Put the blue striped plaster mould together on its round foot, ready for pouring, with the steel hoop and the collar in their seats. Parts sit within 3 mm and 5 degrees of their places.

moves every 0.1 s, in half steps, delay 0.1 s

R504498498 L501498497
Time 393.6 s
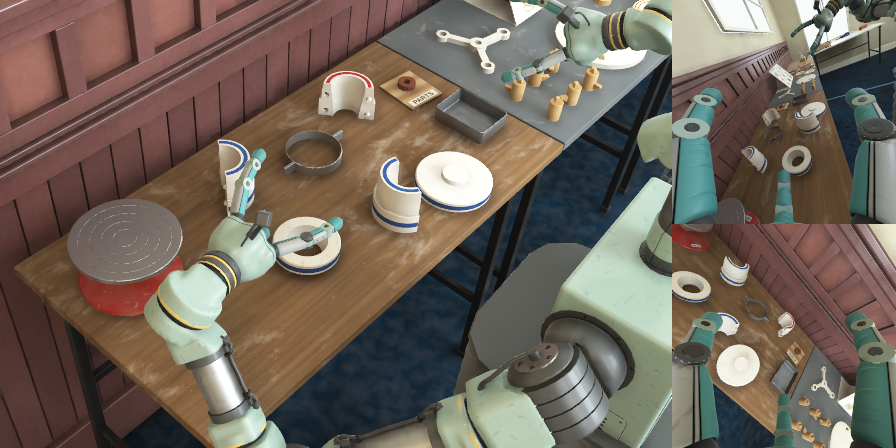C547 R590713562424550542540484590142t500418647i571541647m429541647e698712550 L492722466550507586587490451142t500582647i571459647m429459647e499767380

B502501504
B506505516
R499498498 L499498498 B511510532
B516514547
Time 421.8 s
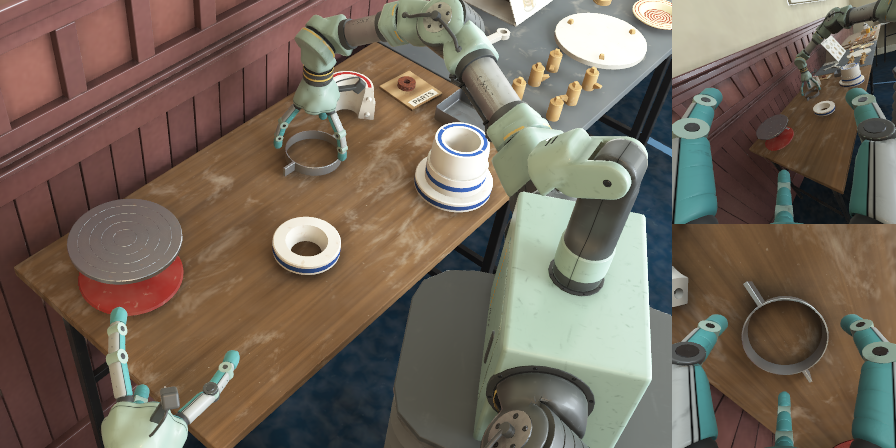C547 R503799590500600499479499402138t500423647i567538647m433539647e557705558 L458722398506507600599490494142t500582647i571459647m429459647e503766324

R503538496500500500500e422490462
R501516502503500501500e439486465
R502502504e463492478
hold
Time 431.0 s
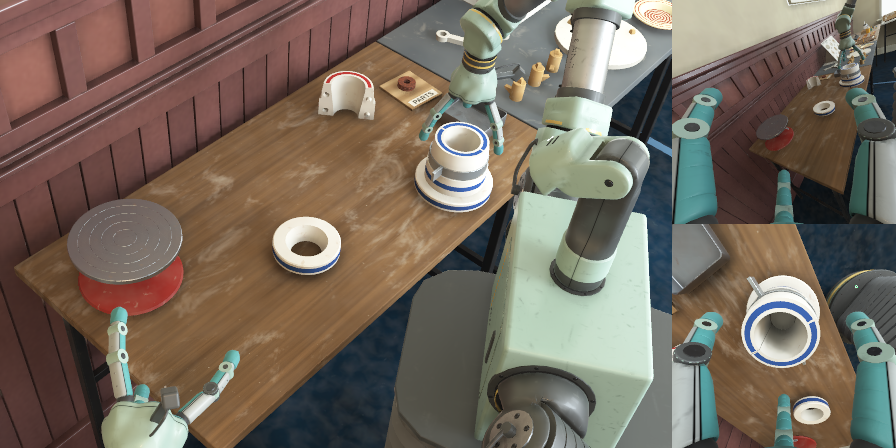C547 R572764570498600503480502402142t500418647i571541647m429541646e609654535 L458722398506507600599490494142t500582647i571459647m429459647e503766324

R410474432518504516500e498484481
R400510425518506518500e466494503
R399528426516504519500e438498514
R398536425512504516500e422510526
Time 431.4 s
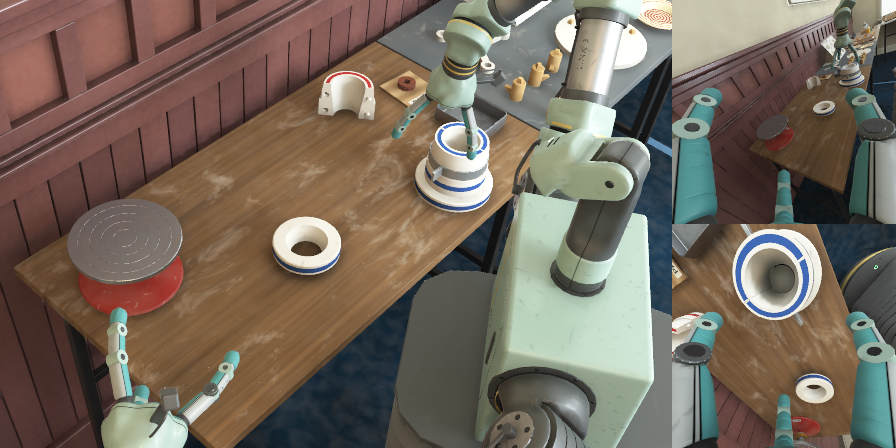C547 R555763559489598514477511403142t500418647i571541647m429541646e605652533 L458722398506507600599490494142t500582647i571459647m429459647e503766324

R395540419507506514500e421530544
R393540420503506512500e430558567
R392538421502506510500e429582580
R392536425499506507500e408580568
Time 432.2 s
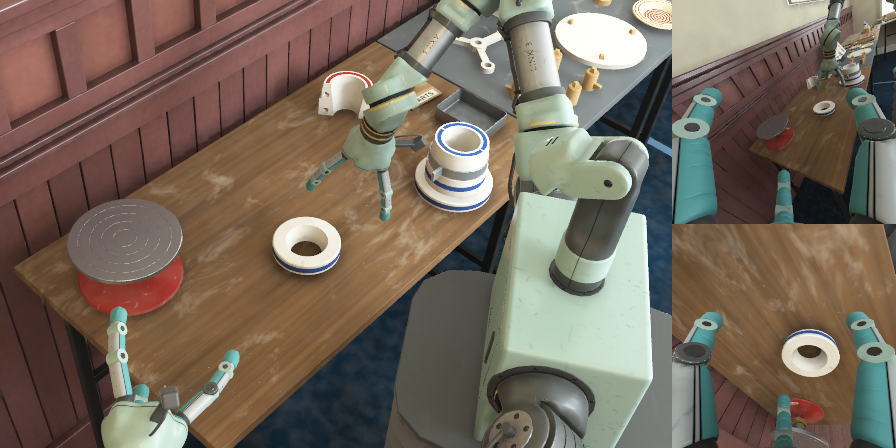C547 R514778531485598514470509405142t500418647i571541647m429541647e571670548 L458722398506507600599490495142t500582647i571459647m429459647e503767324

R400546428484504494500e378562494
R422548444485504496500e401556492
R452546463e430542491
R478532482
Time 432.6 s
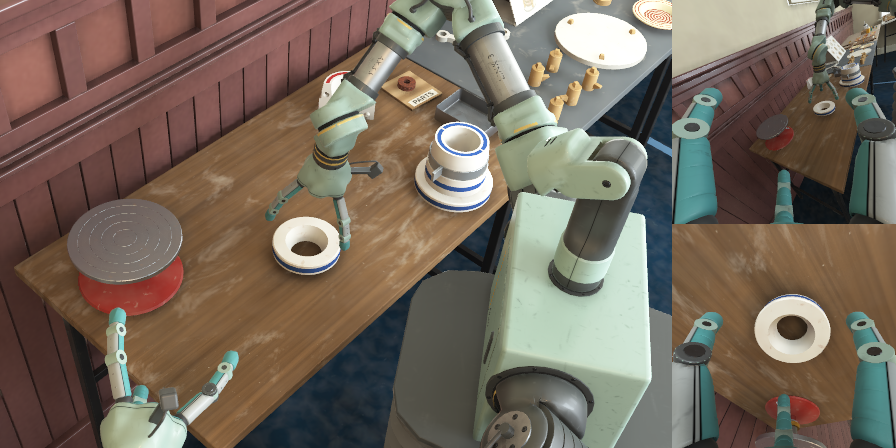C547 R502785522489599507468503405142t500418647i571541647m429541647e553679547 L458722398506507600599490494142t500582647i571459647m429459647e503766324

hold
R499502498
hold
hold
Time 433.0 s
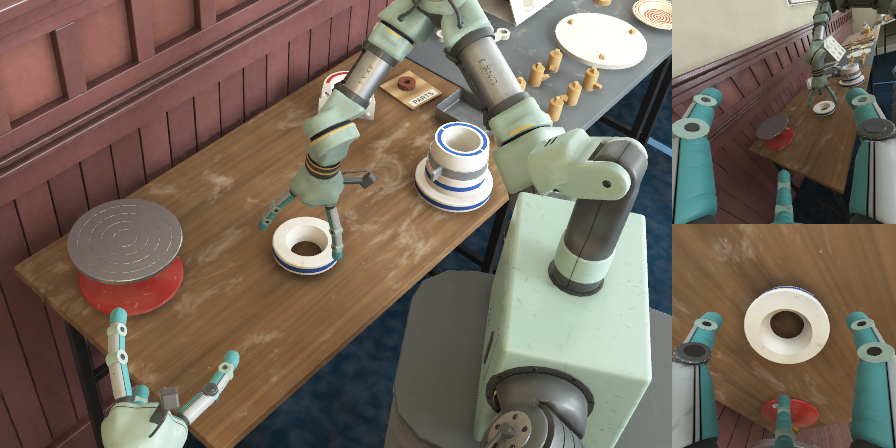C547 R501788521488599507468502405142t500418647i571541647m429541647e551681547 L458722398506507600599490494142t500582647i571459647m429459647e503766324

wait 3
R503498501
hold
R503498501
hold
hold
R503516501499500498500
R503536501
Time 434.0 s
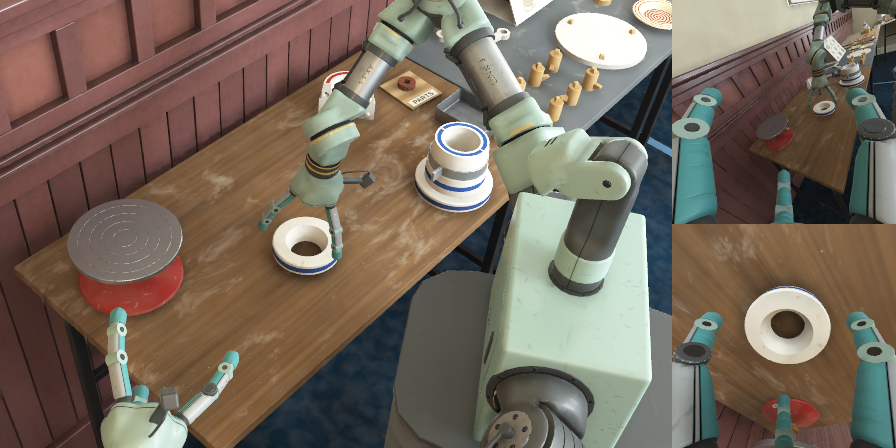C547 R501788522488599506468502405142t500418647i571541647m429541647e551682547 L458722398506507600599490494142t500582647i571459647m429459647e503766324

R503556501
R503562501
R504554500
R504540500497498499500
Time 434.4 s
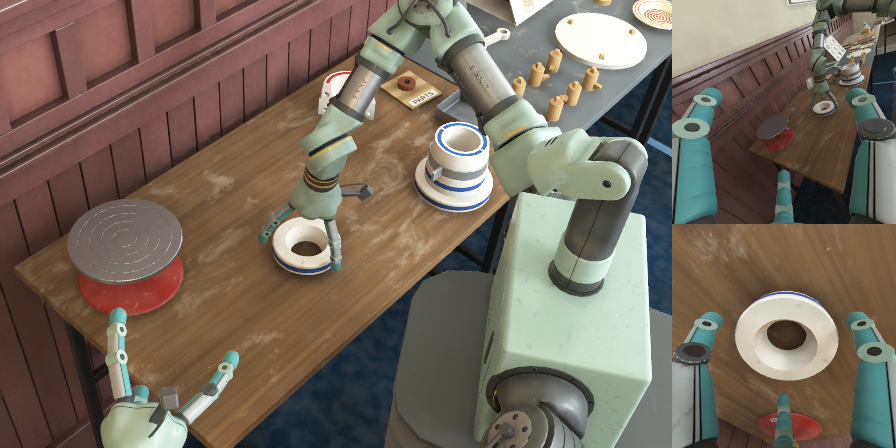C547 R501800522489599506468502405142t500418647i571541647m429541647e546688547 L458722398506507600599490494142t500582647i571459647m429459647e503766324

R504520498
R502508499
hold
hold
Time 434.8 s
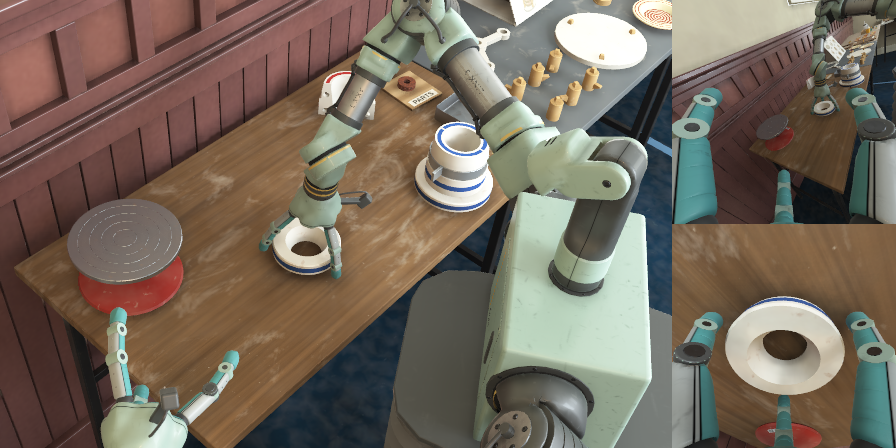C547 R501802522489599505469501405142t500418647i571541647m429541647e545691548 L458722398506507600599490494142t500582647i571459647m429459647e503766324

hold
Rt500508500i492496500m508496500
Rt500512500i489494500m511494500
Rm510494500
Rt500508499i491495499m509495499
Rt500506500i497498500m499501500
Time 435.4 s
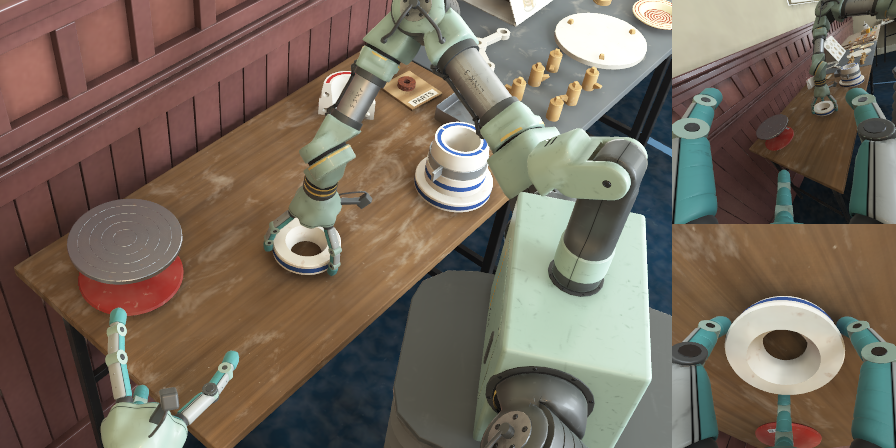C547 R501802522489599505469501405125t500430647i561535647m439536647e545691548 L458722398506507600599490494142t500582647i571459647m429459647e503766324

Rt500496501m503498501
Rt500503502i489493502m512492502
Rt500510502i480488502m522486502
R503486501t500515502i477487502m524487502
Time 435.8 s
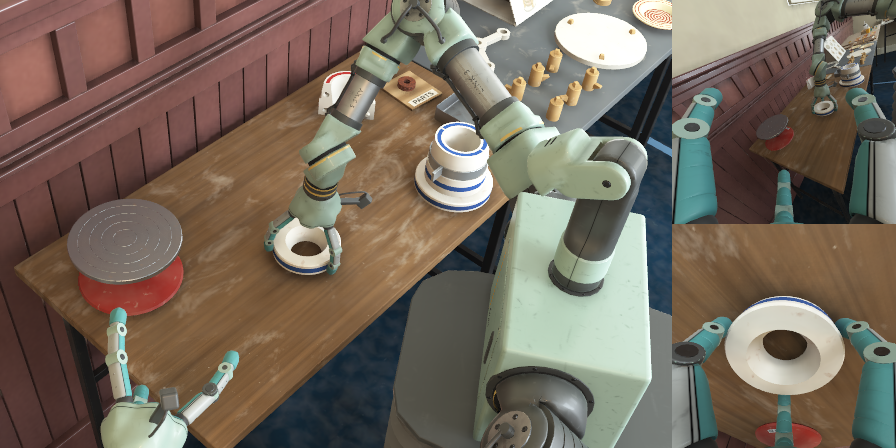C547 R501802522489599505469501405123t500429648i559534647m440534647e545691548 L458722398506507600599490494142t500582647i571459647m429459647e503766324

R505464502
R515436508501504502500i479489501
R534412521501506502500m522488501
R557406537500510500500
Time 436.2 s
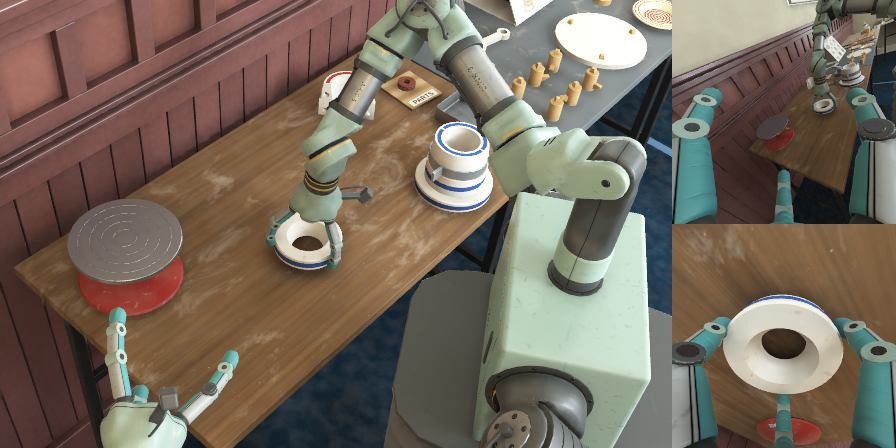C547 R503793523489599505467502406121t500429648i559533647m441534647e551685549 L458722398506507600599490494142t500582647i571459647m429459647e503767324

R579416554500514500500
R594434564502516499500
R601450569502518499500e634486530
R604456570502518499500e636492520
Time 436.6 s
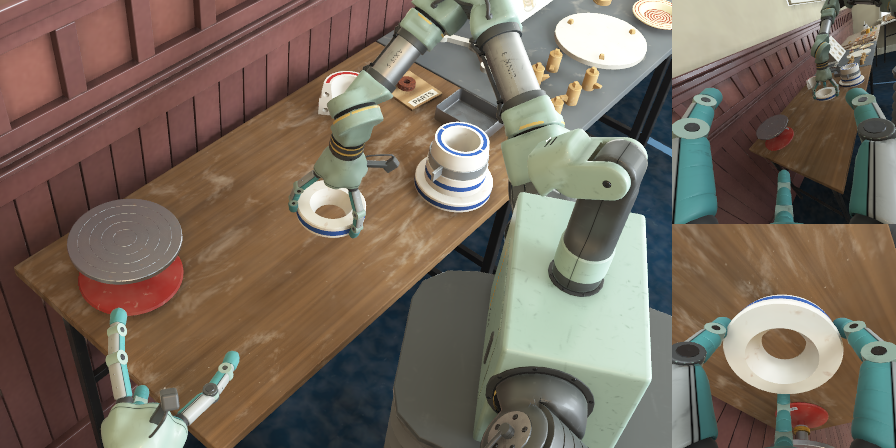C547 R516782532489599506460502408121t500429648i559533647m441534647e575679555 L458722398506507600599490494142t500582647i571459647m429459647e503767324

R604458570500520500500e637492508
R606458569500520500500
R606458569501520497500
R606458569501518497500
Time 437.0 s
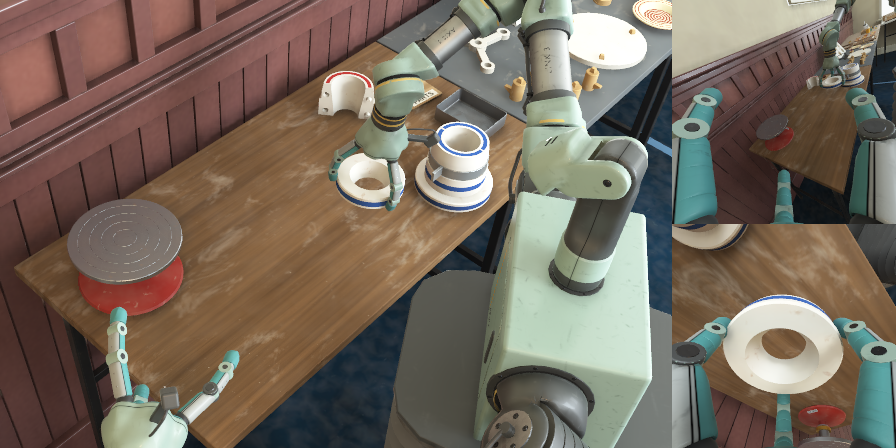C547 R533775544489599507450501413121t500429648i559533647m441534647e600678555 L458722398506507600599490494142t500582647i571459647m429459647e503767324

R605456572501518497500
R606456574502520499500
R607456576502520499500
R608456573502520499500
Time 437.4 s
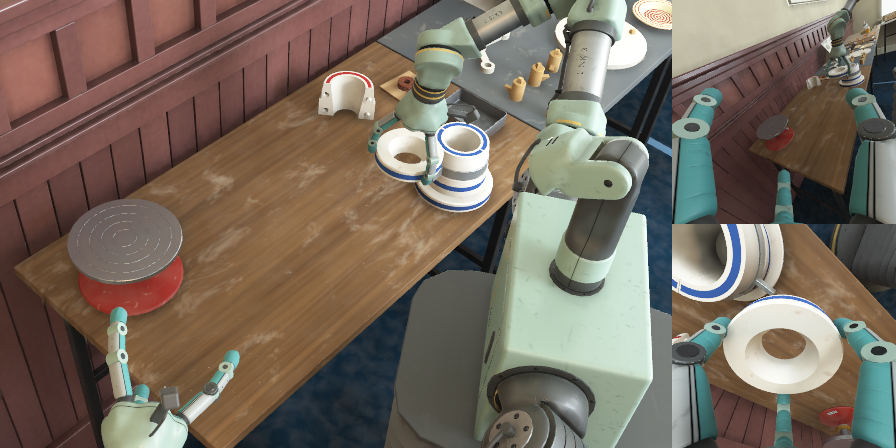C547 R554767558491599508440501420121t500429648i559533647m441534647e619671547 L458722398506507600599490494142t500582647i571459647m429459647e503766324

R608458573502520499500
R600468566502518499500
R587488558502516499500
R564508543501512497500
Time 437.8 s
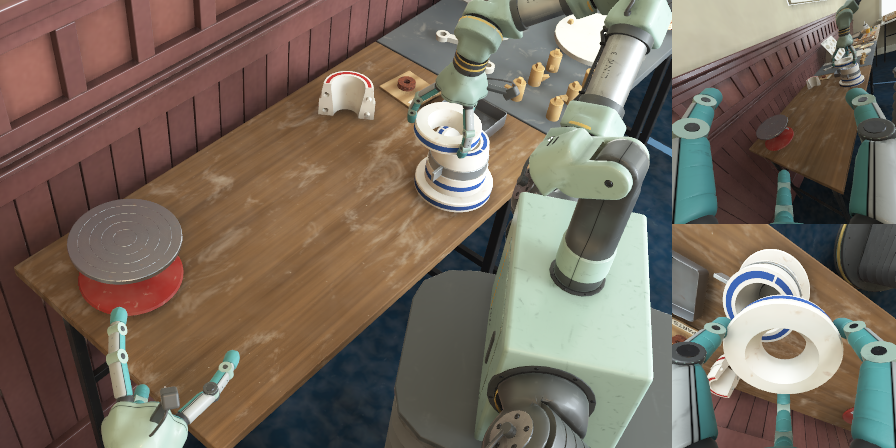C547 R571763570492599509431501427121t500429648i559533647m441534647e631669538 L458722398506507600599490494142t500582647i571459647m429459647e503766324

R535522523
R515522508i478490501
hold
hold
